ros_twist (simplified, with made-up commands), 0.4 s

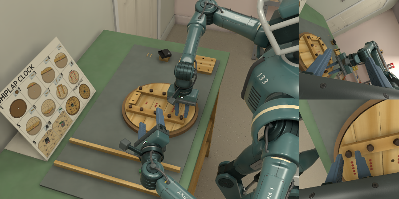R 370 -53 81, 0 0 -100, 100 -9 0, 26. L 435 182 268, 26 -97 0, -62 -16 77, 73. Base. Camera 244 915 1054, 19 -71 -68, -97 -24 -1

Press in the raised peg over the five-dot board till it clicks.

right_twist: {linear: {x: 0.000, y: 0.000, z: 0.010}, angular: {x: 0.00, y: 0.00, z: 0.00}}
right_gripper: {position: 0.026}
left_twist: {linear: {x: 0.000, y: 0.000, z: 0.000}, angular: {x: 0.00, y: 0.00, z: 0.00}}
left_gripper: {position: 0.073}
cmd_vel: {linear: {x: 0.000, y: 0.000}, angular: {z: 0.000}}
